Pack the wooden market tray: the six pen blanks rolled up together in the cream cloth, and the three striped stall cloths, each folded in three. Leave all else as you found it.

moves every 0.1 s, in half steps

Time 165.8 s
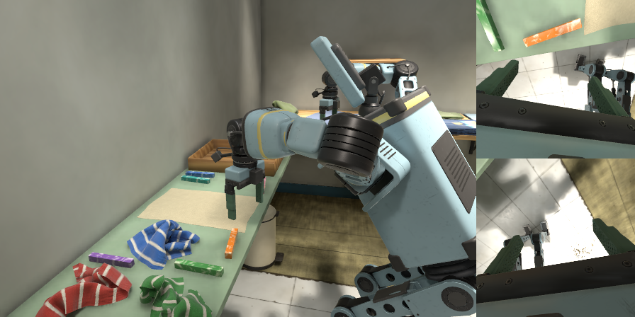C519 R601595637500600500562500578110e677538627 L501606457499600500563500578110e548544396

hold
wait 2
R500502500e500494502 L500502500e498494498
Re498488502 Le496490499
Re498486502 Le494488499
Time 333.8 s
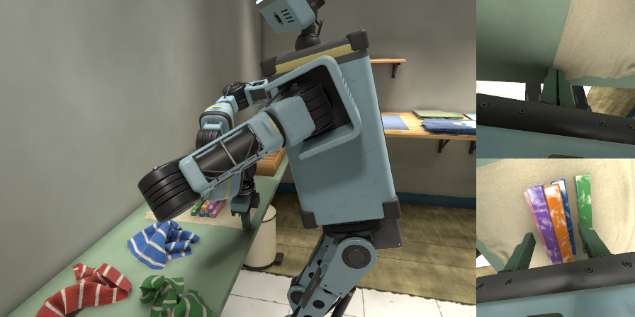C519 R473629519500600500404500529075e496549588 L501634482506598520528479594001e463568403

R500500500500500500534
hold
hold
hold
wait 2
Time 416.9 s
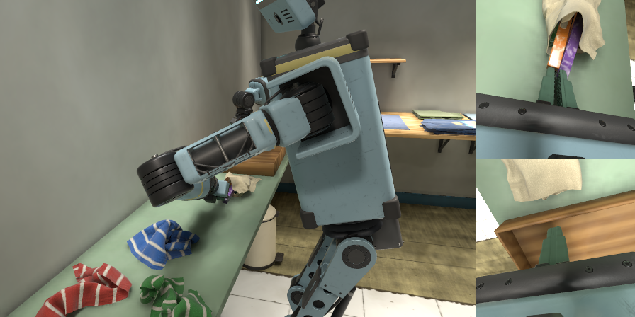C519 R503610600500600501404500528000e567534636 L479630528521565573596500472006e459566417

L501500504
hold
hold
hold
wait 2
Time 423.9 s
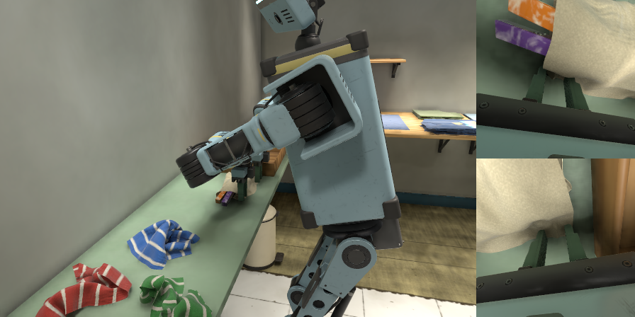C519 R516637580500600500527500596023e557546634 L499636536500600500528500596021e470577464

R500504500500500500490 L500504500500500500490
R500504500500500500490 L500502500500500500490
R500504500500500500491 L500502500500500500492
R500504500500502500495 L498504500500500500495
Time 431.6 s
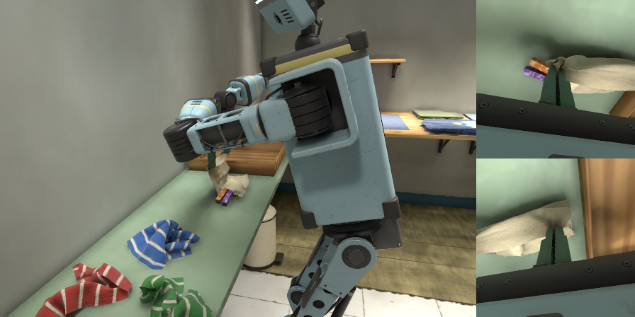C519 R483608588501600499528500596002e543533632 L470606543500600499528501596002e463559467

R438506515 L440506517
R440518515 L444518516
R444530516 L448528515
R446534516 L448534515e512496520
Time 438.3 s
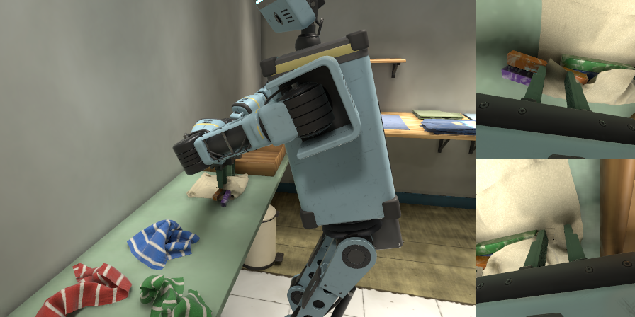C519 R487636586497599490527511596027e544545631 L480626545500600499528501596030e468569469

hold
hold
hold
hold
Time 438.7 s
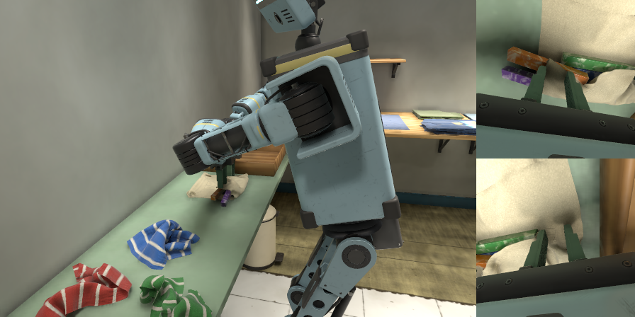C519 R487636587497599490527511596027e544545631 L480626545500600499528501596030e468569469

hold
hold
hold
hold
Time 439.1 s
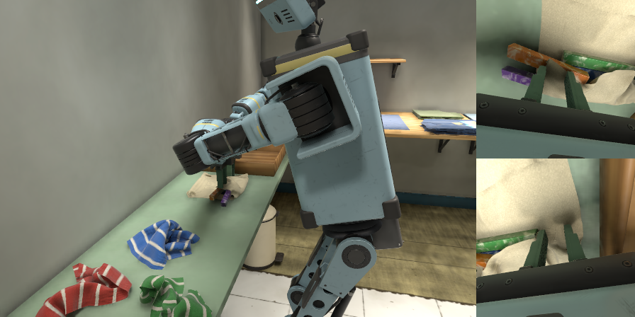C519 R487636587497599490527511596027e544545631 L480626545500600499528501596030e468569469

hold
hold
hold
R500500498500500500490
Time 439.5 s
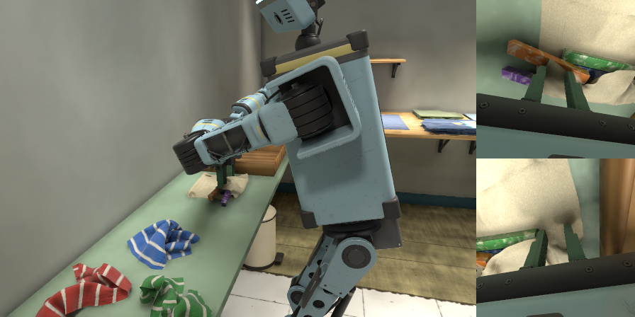C519 R487636587497599490527511596027e544545631 L480626545500600499528501596030e468569469

R499500496500500500490
R499500496500500500490
R499502496500500500492
R499502496500500500492
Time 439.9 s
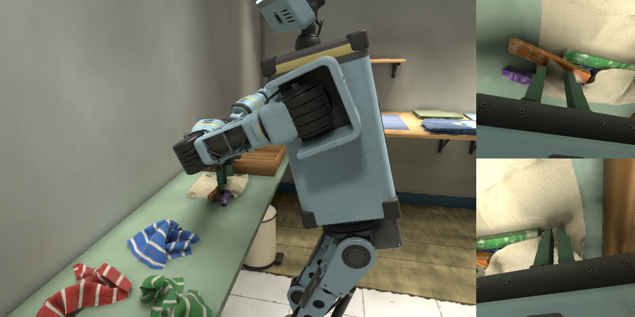C519 R487636585497599490527511596008e543545631 L480626545500600499528501596030e468569469

R499500496500500500495
hold
R500502500
hold
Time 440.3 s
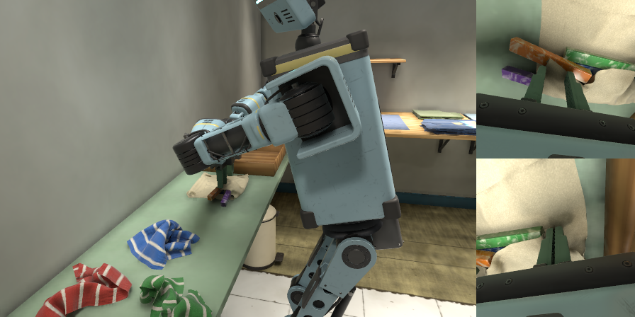C519 R487636585497599490527511596002e543545631 L480626545500600499528501596030e468569469

hold
hold
hold
hold
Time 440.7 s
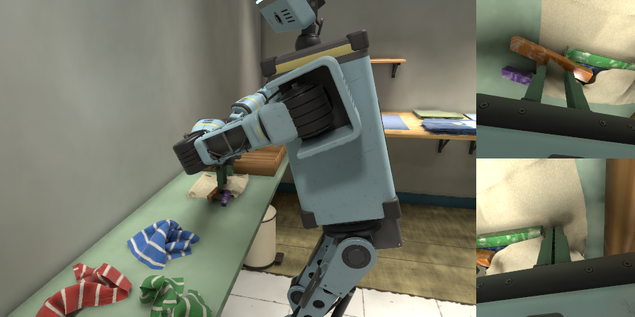C519 R487636585497599490527511596002e543545631 L480626545500600499528501596030e468569469

L500500500500500500470
hold
hold
hold
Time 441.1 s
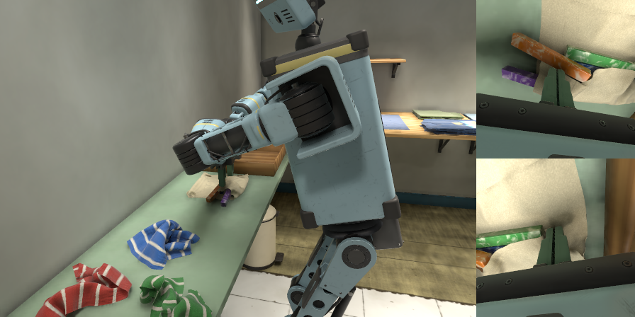C519 R487636585497599490527511596002e543545631 L480626545500600500528501596000e468569469

hold
L500502500
hold
L500504500
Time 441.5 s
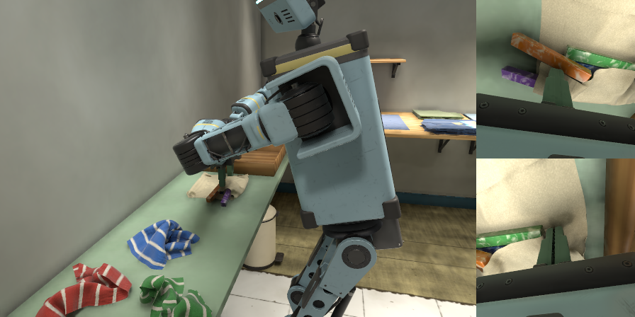C519 R487636585497599490527511596002e543545631 L480626544500600499528501596000e468569469

hold
L500504500
hold
L500504500
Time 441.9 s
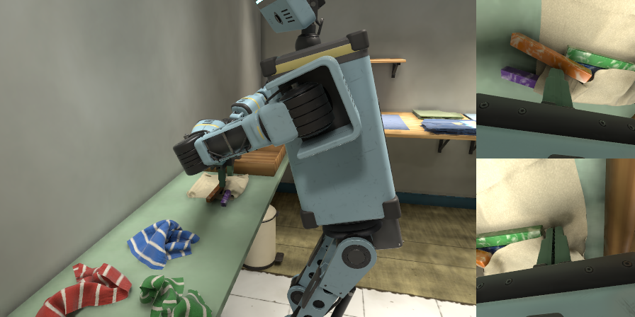C519 R487636585497599490527511596002e543545631 L480627544500600500528500596000e468569469

hold
hold
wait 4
R500492502 L500498500500500498540
R503480503 L500494500500500498540
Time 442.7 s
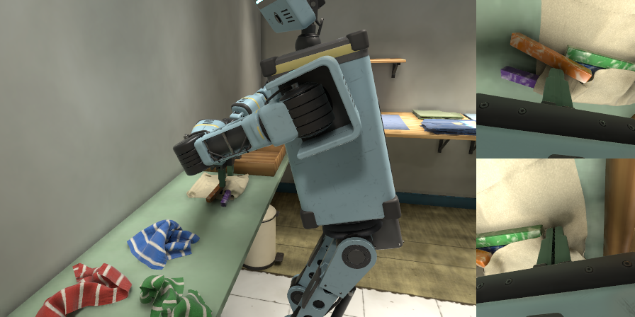C519 R487635585497599490527511596002e543545631 L480626544500600500528500596002e468569469

R507466505 L500488500500500500540
R511458504 L500482498500500500533
R513456503502500500500 L500480498
R517460503504500499500 L500482498
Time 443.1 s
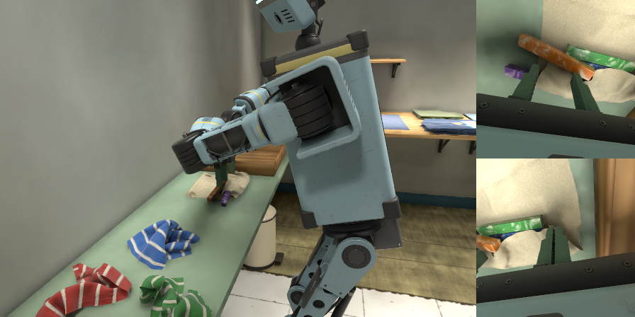C519 R489627586497599490527510596002e548541633 L480623544500600500528500596050e467568468

R525464503507500496500 L499484496
R529468502509500496500 L501484494
R531468500510500498500e515482505 L502486491
R535470499510500498500e515482505 L504486491
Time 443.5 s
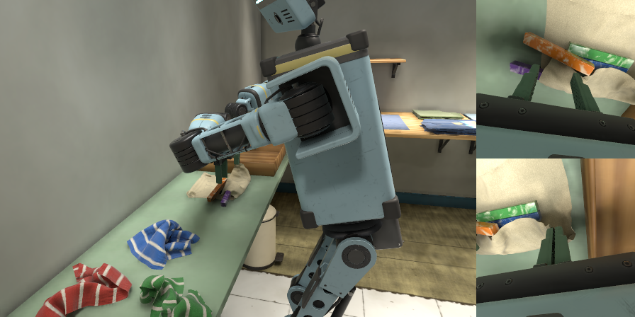C519 R495619586499600496528504596002e552538634 L480619543500600500528500596050e466567467

R538478496 L504488489
R540484496503500497500 L503488487
R542488495 L501486487
R541494493 L503488487
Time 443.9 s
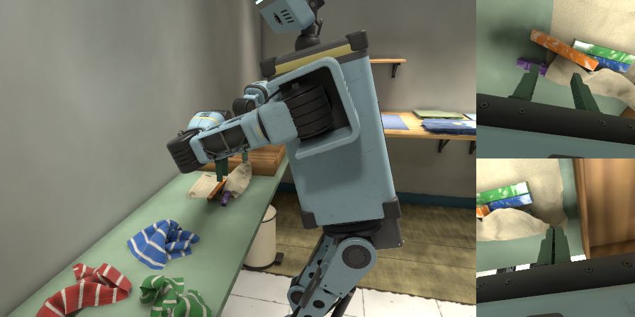C519 R504615585500600500528500596002e557537635 L481617540500600500528500596050e465566465

R536498494 L502492489
R524498497 L500494492
R512500498
hold
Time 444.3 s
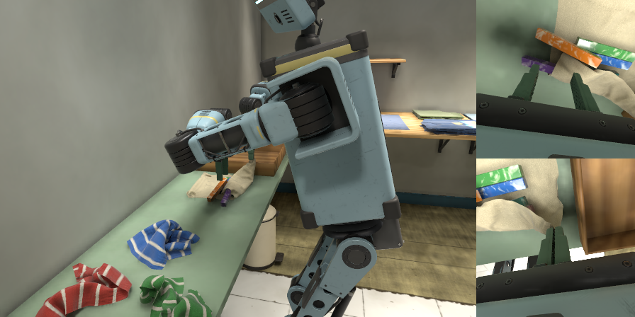C519 R509614584500600500528500596002e562537636 L481615538500600500528500596050e464566464

hold
hold
hold
L502502498500508502486
L501502496502516502500
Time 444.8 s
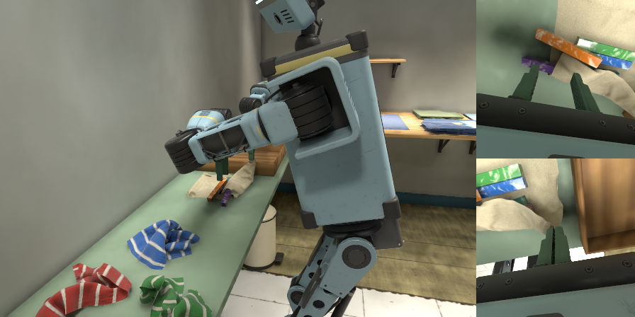C519 R509615584500600500528500596002e562537636 L481615538500600500530500595048e464566464

L501502494504526501500
L501504494505532503500
L501504494505536503500
L500504492505536503500e490490484
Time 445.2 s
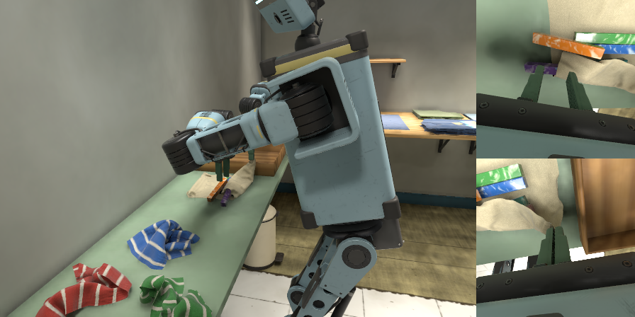C519 R509615584500600500528500596002e562537636 L481616537498600503551498586036e462566461

L502504491507536503500e490490482
L501504494507536503500
R500500500 L501504494504534501500
L500504492504534501500
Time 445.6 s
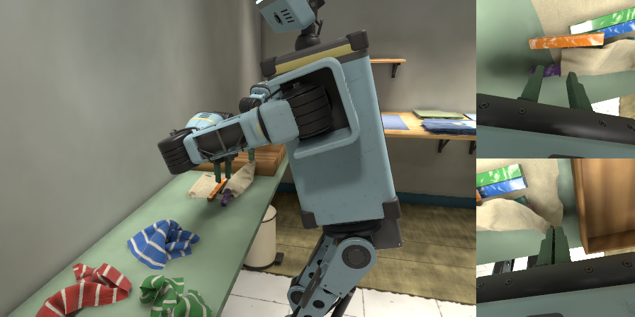C519 R509615584500600500528500596002e562537636 L481617535498600508573496569036e460564457

L502504491505536503500
L503504493505536503500
L503504493507534503500
L500504492507534503500
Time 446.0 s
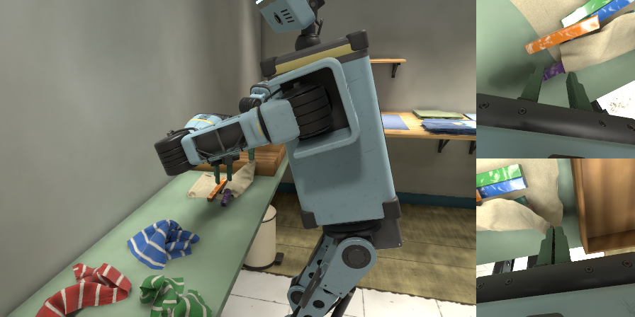C519 R509614584500600500528500596002e562537636 L482618534498599513588495546036e459564453

L502504491505536503500
L502504491505536503500
L503504493505534503500
L501504494505534503500
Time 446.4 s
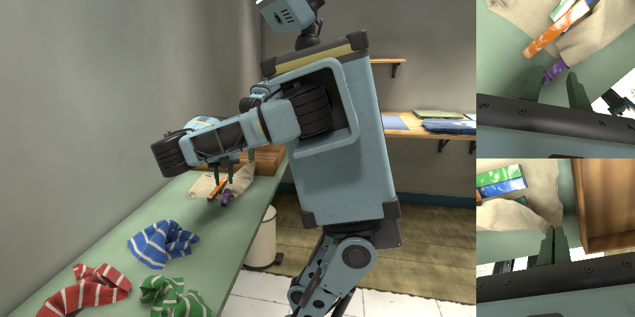C519 R509614584500600500528500596002e562537636 L482618532500598517598496520036e458563449

L500504492505534503500e492490483
L502504491504536501500
L502502491504536501500
L504504491507534503500
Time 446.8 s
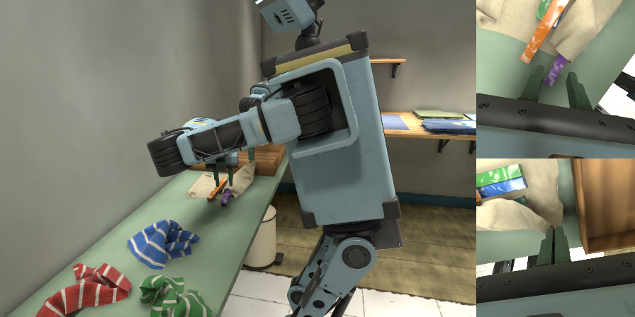C519 R509615584500600500528500596002e562537636 L482619530504598520600498493036e457562446

L505510493507532503500
L503520493504530501500
L503542495502518502500
L503560497
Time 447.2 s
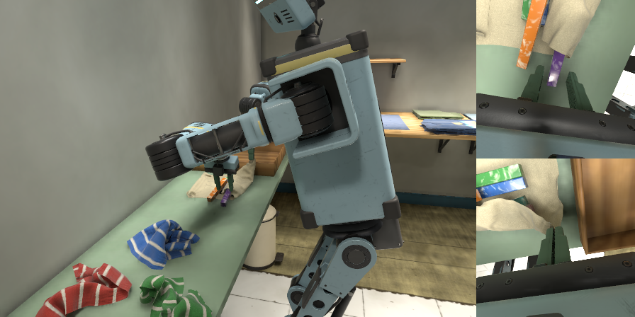C519 R509614584500600500528500596002e562537636 L483624529506597523596500472036e457564443

L504556499
L502538502
L500520500
L500506500
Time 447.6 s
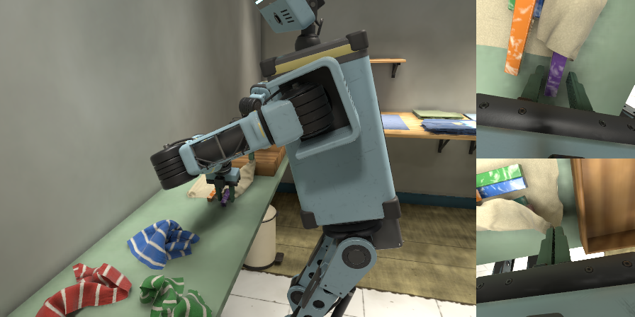C519 R509614584500600500528500596002e562537636 L484634529506597523596500473036e459569443

hold
hold
L500500500500500500464
hold
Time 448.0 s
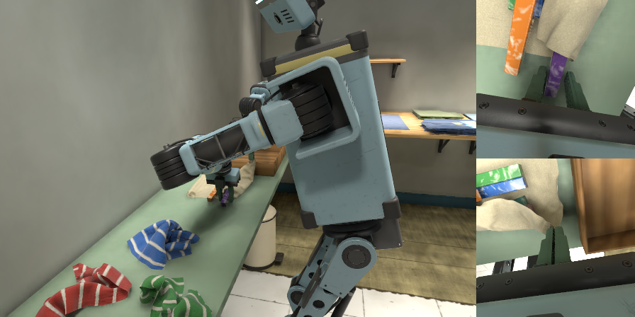C519 R509614584500600500528500596002e562537636 L484634529506597523596500473022e459569443

hold
hold
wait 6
R504504499 L502492502
R510506498 L505482505
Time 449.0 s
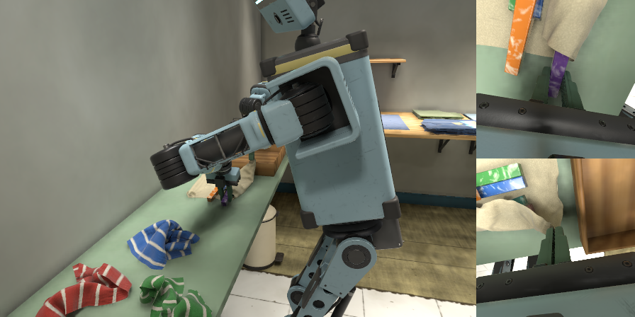C519 R510615584500600500528500596002e562537636 L484633529506597523596500473018e459569443

R516508497 L508474509e494482511
R520512496 L512472508
R519514494 L519478504
R519514492 L526484499
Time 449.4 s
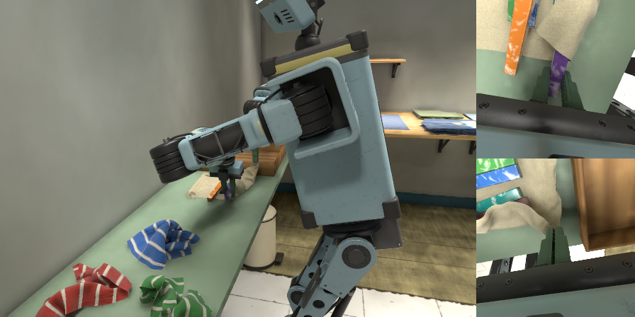C519 R514618583500600500528500596002e564538636 L488627530506597523596500473018e458566445

R517514494500500498500 L532490495
R517516494499500496500 L534496495
R515518495497500495500 L535502493494500501500
R515518495496500493500 L535506491486500503500
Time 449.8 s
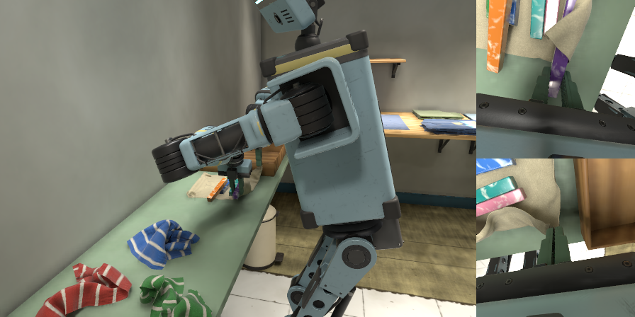C519 R518621581504600498528501596002e564540636 L495627529505598520596500473018e459566447

R515518495498500492500 L535510491482500504500
R515518495499500494500 L533512491481500506500
R511516496499500496500 L525510493485500505500
R507510496499500496500 L517506494490500502500
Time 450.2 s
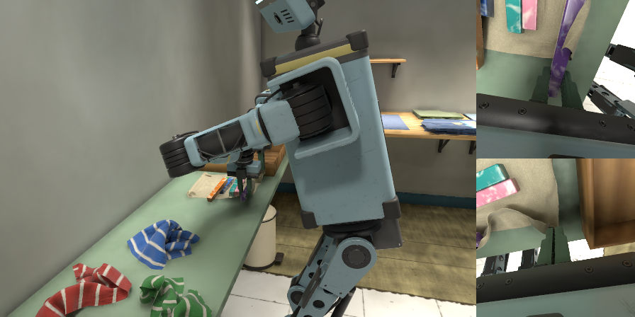C519 R521625580508600498527500596002e563541636 L501629527502600508596500473018e461567456

L509504496
L502502500498500500500
R500500500 L500500500
hold
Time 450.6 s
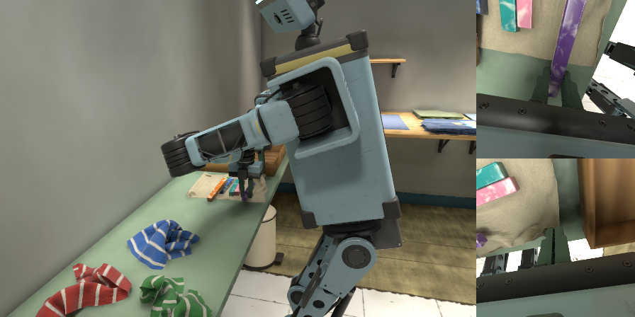C519 R521625580509600497527500596002e563541636 L502629527502600506596500473018e462567457

hold
hold
hold
hold
L492488512
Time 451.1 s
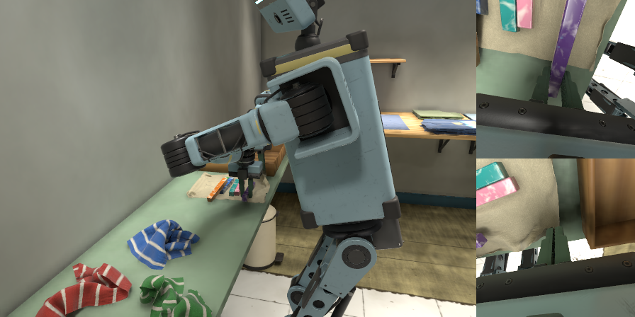C519 R521625580509600497527500596002e563541636 L502629527502600506596500473018e462567457

L485478524
L478478541498498500500
L471484557498496500500
L469490566498494500500
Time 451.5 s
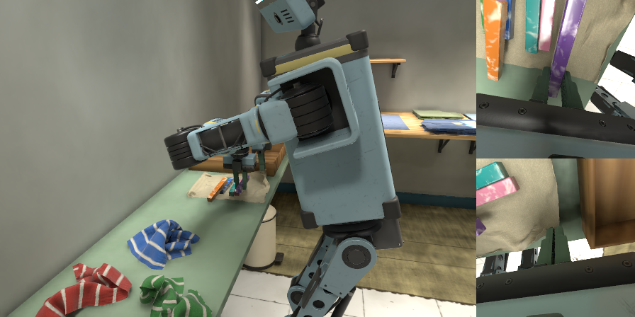C519 R521625580509600497527500596002e563541636 L496625537501600505597500475018e463564463

L471496567497492503500
L473504565497492503500e526488554
L474510561498494502500e526490548
L481518543
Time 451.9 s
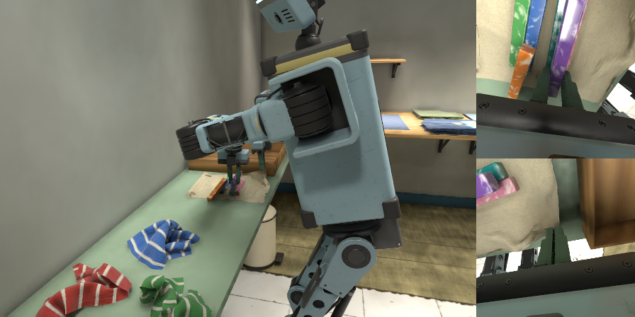C519 R521625580509600497527500596002e563541636 L491626551500600502598500480018e469562475

L489522523500498500500
L496514509
hold
R500500500 L500500500
hold
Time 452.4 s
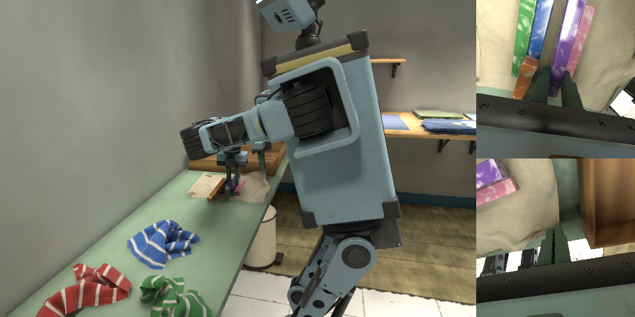C519 R521625580509600497527500596002e563541636 L490629553500600502598500480018e471563478

hold
L500504500
L500508500
L502510500
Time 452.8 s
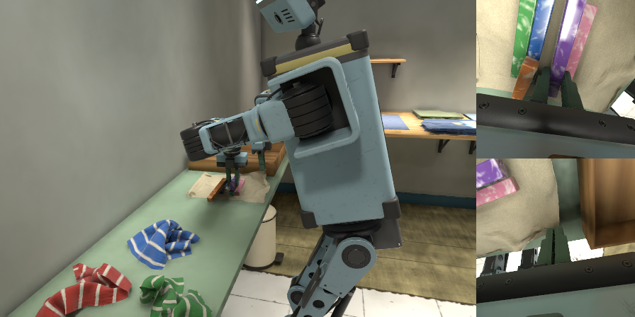C519 R521625580509600497527500596002e563541636 L490630553500600502598500480018e471564478

L500508500
L500504500
L500500500
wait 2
L500500498
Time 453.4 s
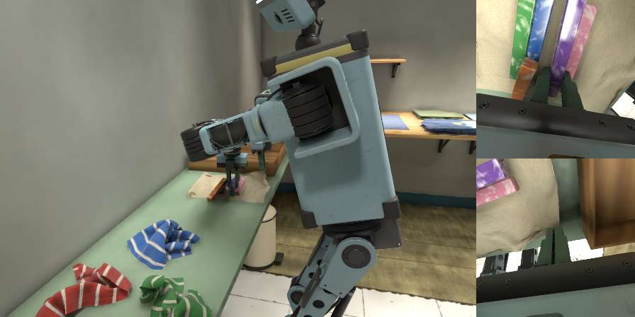C519 R521625580509600497527500596002e563541636 L490631553500600502598500480018e471564478

hold
hold
hold
L500500500500500500516
hold
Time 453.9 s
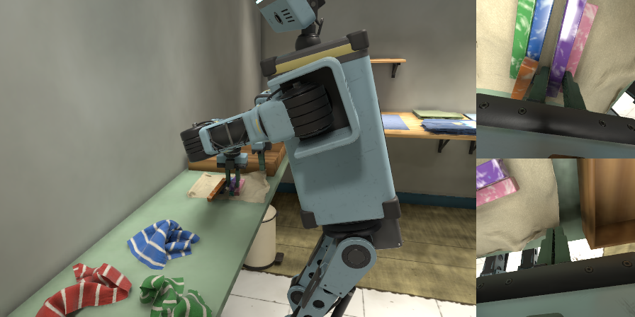C519 R521625580509600497527500596002e563541636 L490631553500600502598500480030e471564477

hold
hold
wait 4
L498484498500500500506
L497466497
